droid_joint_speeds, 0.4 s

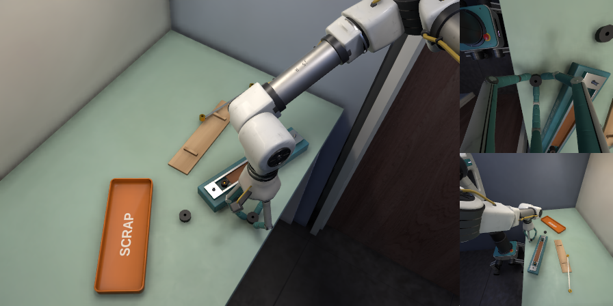R joints 80 54 -114 109 -108 62 -83, 389 -212 14, 0 0 -100, 81 -58 0, 23, tips 0 -19 199, 16 8 199, -15 8 200. Torso joints 421. Base. Camera 250 208 881, 26 -51 -82, -86 -51 5

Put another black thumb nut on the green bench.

[0.05, 0.03, 0.02, 0.05, 0.04, 0.05, -0.01, 0.80, 0.000, -0.018, 0.001, 0.014, 0.010, 0.001, -0.017, 0.011, 0.001, 0.000, 0.000, 0.000, 0.000]
